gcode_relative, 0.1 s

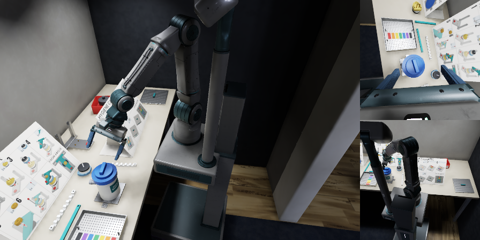R 319 346 267, 30 41 -86, 94 4 35, 110. Base. Camera -132 837 879, 21 -77 -61, -96 -28 1

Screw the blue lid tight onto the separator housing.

M2
